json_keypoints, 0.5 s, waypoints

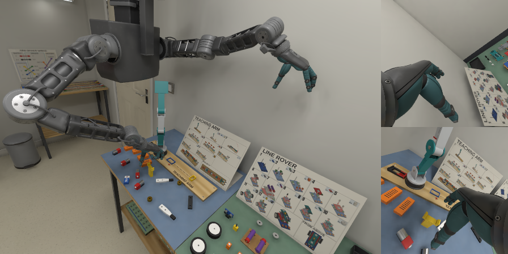R 268 -162 974, -1 0 -100, 39 92 0, 96, tips 15 -12 123, 24 105 124, 6 106 125, -10 40 66. L 790 54 1452, 14 25 -96, -99 2 -14, 96, tips 15 12 123, 21 -106 124, 4 -106 125, -13 -107 122. Base. Camera 771 -719 1591, -40 78 -47, 86 50 10
{"right": {"points": [269.1, -162.3, 1093.7, 245.7, -215.5, 973.8, 290.5, -108.5, 973.6], "thumb": [15.1, -12.1, 123.0], "index": [23.7, 105.1, 124.4], "middle": [6.1, 106.2, 125.3], "ring": [-9.9, 40.1, 66.0]}, "left": {"points": [772.7, 23.9, 1566.7, 732.3, 55.2, 1443.5, 847.1, 52.9, 1460.0], "thumb": [15.0, 12.0, 123.1], "index": [21.1, -105.7, 124.2], "middle": [4.0, -106.2, 125.3], "ring": [-12.5, -106.9, 121.5]}, "base": [0.0, 0.0, 0.000]}

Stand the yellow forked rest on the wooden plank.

{"right": {"points": [265.3, -159.3, 1082.4, 249.5, -194.4, 962.5, 279.1, -123.7, 962.4], "thumb": [15.2, 11.9, 124.3], "index": [23.7, 79.6, 125.7], "middle": [6.1, 82.3, 125.3], "ring": [-9.9, 40.3, 65.6]}, "left": {"points": [773.4, 24.3, 1566.9, 732.2, 55.3, 1444.0, 847.1, 52.8, 1459.6], "thumb": [15.0, 11.9, 123.1], "index": [21.1, -105.6, 124.2]}, "base": [-0.3, 0.1, 0.000]}
